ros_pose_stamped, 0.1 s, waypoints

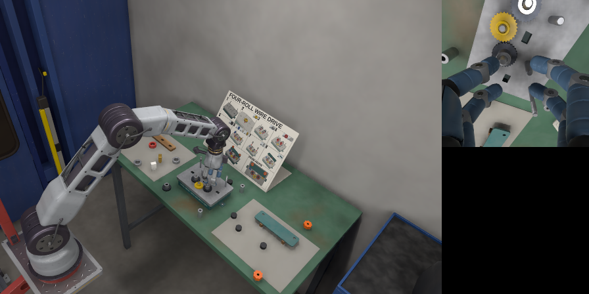R 908 -155 106, 0 0 -100, 90 43 0, 34, tips 19 -25 147, 18 25 147, -18 25 146, -18 -25 146. Base. Camera 125 -819 1156, 59 48 -65, 69 -72 9
pose: {position: {x: 0.9083, y: -0.1549, z: 0.1063}, orientation: {x: 0.533, y: 0.846, z: -0.001, w: 0.000}}
gripper: {position: 0.0338}
thumb: {thumb_x: 0.0186, thumb_y: -0.0249, thumb_z: 0.1468}
index: {index_x: 0.0184, index_y: 0.0249, index_z: 0.1466}
middle: {middle_x: -0.0184, middle_y: 0.0247, middle_z: 0.1464}
ring: {ring_x: -0.0184, ring_y: -0.0248, ring_z: 0.1464}
base: {forward: 0.0000, left: 0.0000, turn_left: 0.000}

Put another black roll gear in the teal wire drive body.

pose: {position: {x: 0.9305, y: -0.1364, z: 0.1152}, orientation: {x: 0.540, y: 0.842, z: -0.002, w: 0.000}}
gripper: {position: 0.0345}
thumb: {thumb_x: 0.0186, thumb_y: -0.0251, thumb_z: 0.1468}
index: {index_x: 0.0184, index_y: 0.0254, index_z: 0.1465}
middle: {middle_x: -0.0184, middle_y: 0.0252, middle_z: 0.1463}
ring: {ring_x: -0.0184, ring_y: -0.0252, ring_z: 0.1463}
base: {forward: -0.0006, left: 0.0000, turn_left: 0.000}
